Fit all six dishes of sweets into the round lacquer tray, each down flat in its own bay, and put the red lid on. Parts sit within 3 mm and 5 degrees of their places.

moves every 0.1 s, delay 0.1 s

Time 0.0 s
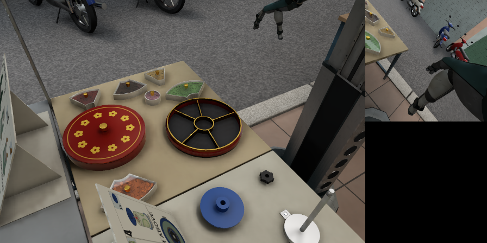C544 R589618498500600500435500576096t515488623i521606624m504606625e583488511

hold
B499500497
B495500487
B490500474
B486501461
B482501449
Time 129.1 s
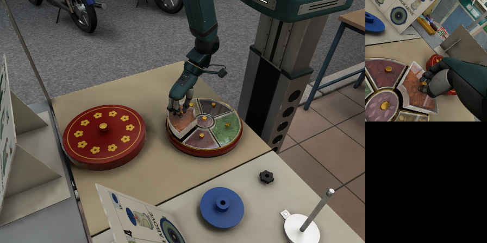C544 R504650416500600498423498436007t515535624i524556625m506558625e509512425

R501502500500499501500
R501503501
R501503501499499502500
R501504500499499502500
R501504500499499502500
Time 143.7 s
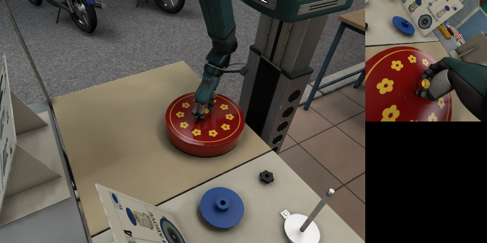C544 R525653419505600507436508424028t516524624i524567625m506567626e517516415

R500488500e499488500
R500480501e499480500
R500474501t499501500m500501499e500474501
R500472500e501471502
R500477500m501500499e501477501
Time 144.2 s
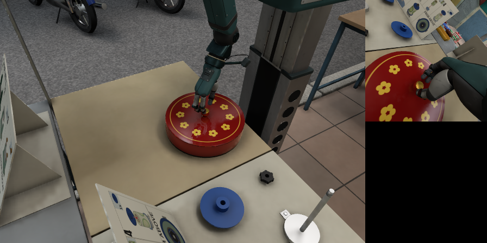C544 R525644419505600507436508424029t516524624i524568626m506568626e517508416

R500481500t500501500e500481500
R500480500e500480500
R500480500e500480500
R500482501e500482500
R500484500e499484500
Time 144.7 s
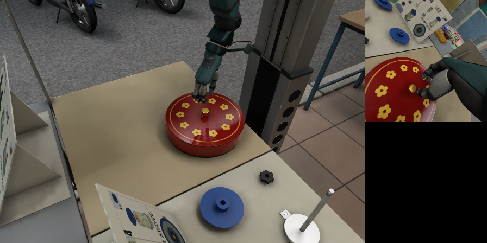C544 R525634419505600507436508424028t515525624i524568626m507568625e517497416

R500482500e500483500
R500484500e499484499
R500490501e499491499
hold
hold
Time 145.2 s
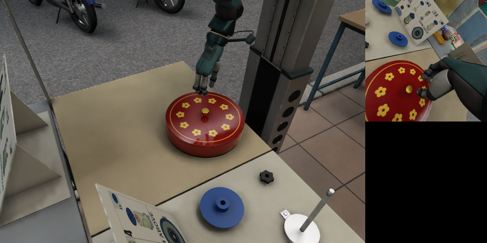C544 R525627419505600507436509424028t515525624i524568626m507568625e517489416

hold
hold
hold
hold
hold
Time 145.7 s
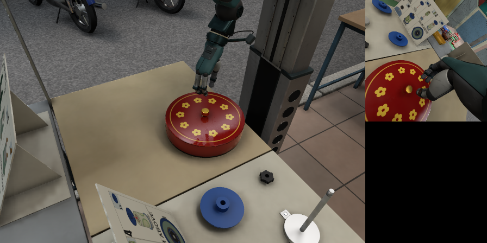C544 R525627419505600507436508424028t515525624i524568626m507568625e517489416

hold
hold
hold
hold
hold
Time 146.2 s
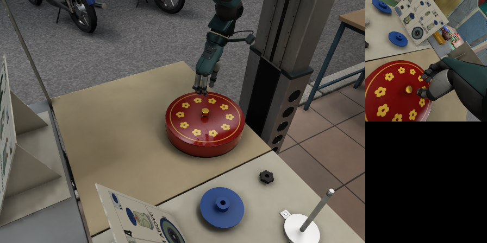C544 R525627419505600507436508424028t515525624i524568626m507568625e517489416

done
